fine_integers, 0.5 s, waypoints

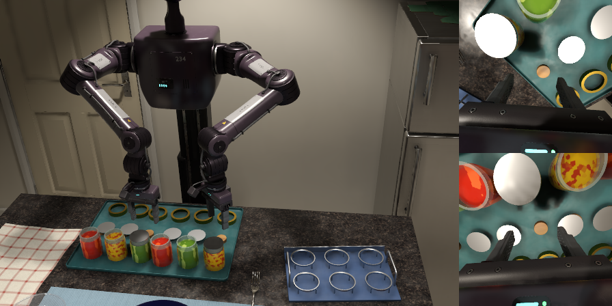R 509 -35 104, 1 0 -100, -14 -99 0, 72. L 509 213 117, 1 0 -100, -73 -69 -1, 72. Base. Camera 1780 501 1101, -85 -16 -49, -16 99 -4
50853,-3455,10370,31329,-2180,94,7203,50915,21332,11747,-28811,12398,-77,7185,0,0,0

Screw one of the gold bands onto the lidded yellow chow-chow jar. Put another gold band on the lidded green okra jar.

40222,-4103,6925,28911,12244,-8,8202,39933,21292,7747,-28621,12996,2,8185,5,5,0
